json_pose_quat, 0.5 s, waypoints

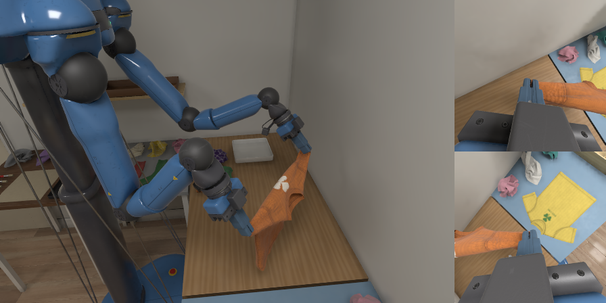R 411 -400 399, 43 -22 -88, -65 -75 -13, 2. L 695 -77 397, 53 -39 -75, -65 -75 -8, 3. Camera 326 -835 895, 10 84 -53, 99 -14 -5
{"right": {"position": [0.411, -0.400, 0.399], "rotation": [0.025, 0.902, -0.353, 0.247], "gripper": 0.002}, "left": {"position": [0.695, -0.077, 0.397], "rotation": [0.089, 0.872, -0.339, 0.341], "gripper": 0.003}}

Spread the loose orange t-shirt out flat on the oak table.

{"right": {"position": [0.384, -0.371, 0.369], "rotation": [-0.001, 0.880, -0.423, 0.217], "gripper": 0.000}, "left": {"position": [0.713, -0.095, 0.367], "rotation": [0.056, 0.838, -0.401, 0.365], "gripper": 0.000}}
